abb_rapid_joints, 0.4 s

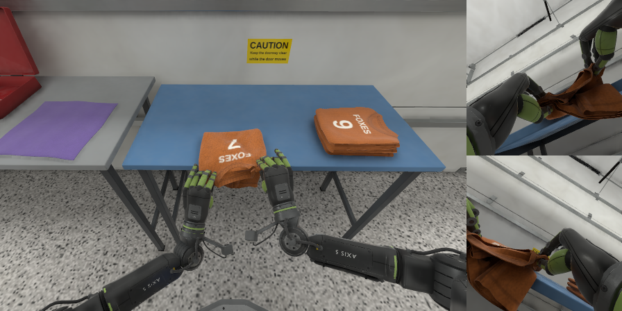R joints 33 39 -81 106 -81 -64 117, 503 -81 807, 93 23 -29, 28 7 96, 0, tips 16 35 125, 21 50 125, 8 49 126, -12 47 121, -28 86 110. L joints 11 24 -57 89 -120 -61 135, 482 64 776, 98 -20 -5, -5 2 -100, 2, tips 16 -30 124, 22 -48 125, 6 -48 126, -12 -46 122, -28 -88 110. Torso joints 303. Base. Head 0 47. Camera 100 0 1271, 68 0 -73, 0 -100 0
T_ROB_R: MoveAbsJ [33.4,39.5,-80.7,106.2,-80.6,-64.3,117.4], vmax, fine, tool0;
T_ROB_R: g_MoveTo 0.0;
T_ROB_R: Set_thumb [16.2,35.5,124.7];
T_ROB_R: Set_index [20.9,49.7,125.5];
T_ROB_R: Set_middle [8.2,49.2,125.5];
T_ROB_R: Set_ring [-12.1,46.9,121.2];
T_ROB_R: Set_little [-27.9,85.6,109.7];
T_ROB_L: MoveAbsJ [11.2,24.0,-56.7,88.9,-120.3,-61.1,135.2], vmax, fine, tool0;
T_ROB_L: g_MoveTo 2.4;
T_ROB_L: Set_thumb [16.3,-30.3,123.7];
T_ROB_L: Set_index [21.5,-47.5,124.7];
T_ROB_L: Set_middle [5.6,-47.8,125.6];
T_ROB_L: Set_ring [-12.4,-46.4,121.9];
T_ROB_L: Set_little [-27.6,-87.7,109.7];
Set_torso [302.9];
Set_base [0.0,0.0,0.0];
Set_head [0.1,46.9];

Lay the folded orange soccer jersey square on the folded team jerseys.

T_ROB_R: MoveAbsJ [30.7,34.5,-83.1,93.2,-97.0,-73.8,130.1], vmax, fine, tool0;
T_ROB_R: Set_thumb [20.1,74.7,103.9];
T_ROB_R: Set_index [18.6,26.9,114.5];
T_ROB_R: Set_middle [4.6,38.1,119.1];
T_ROB_R: Set_ring [-12.1,46.8,121.1];
T_ROB_L: MoveAbsJ [11.4,24.8,-56.9,88.8,-120.3,-60.9,136.3], vmax, fine, tool0;
T_ROB_L: g_MoveTo 0.0;
T_ROB_L: Set_thumb [19.7,-66.4,106.6];
T_ROB_L: Set_index [18.1,-27.2,114.2];
T_ROB_L: Set_middle [5.0,-36.1,118.9];
T_ROB_L: Set_ring [-12.5,-46.5,121.9];
T_ROB_L: Set_little [-27.4,-88.3,109.8];
Set_base [-0.2,0.0,0.0];
Set_head [0.0,47.0];
